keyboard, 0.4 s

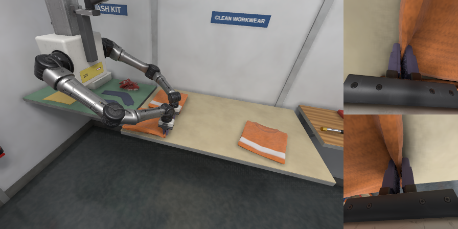R -2 733 855, 0 100 0, 97 0 -26, 8. L 47 733 1026, 0 100 -1, -96 0 26, 6. Base. Camera 1555, 3 57 82, 100 -5 0

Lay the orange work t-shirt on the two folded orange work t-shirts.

R> d4 r36 s1 x8 L> d2 r36 q1 x2
